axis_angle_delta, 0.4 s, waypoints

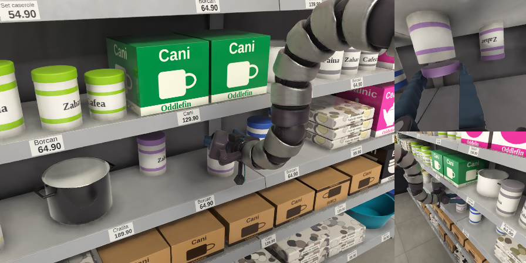R 769 172 862, 98 9 -19, -9 100 0, 97. Camera -186 695 1337, 83 -42 -37, -45 -89 -1

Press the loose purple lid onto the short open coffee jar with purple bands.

position: 0.2 -0.2 0.0; rotation: -0.54 -0.02 -0.84 0.1; gripper: 8.7
